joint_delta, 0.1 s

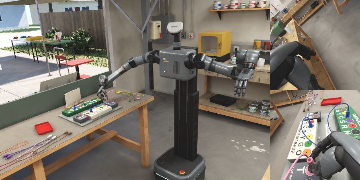R joints -13 74 -13 64 -35 55 149, 445 -523 87, 1 72 -69, 96 -19 -18, 2, tips 16 33 123, 24 58 125, 6 45 64, -14 43 56. L joints -30 64 65 106 86 -92 -12, 332 635 359, 0 0 -100, -100 0 0, 96, tips 17 13 122, 29 -106 123, 6 -107 125, -18 -107 121. Torso joints 758. Base. Camera 1761 1093 879, -69 -65 -33, -67 74 -6

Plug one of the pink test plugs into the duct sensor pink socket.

R485500509517500486498498t503510497i499492497m500500500r500500500 B500500500
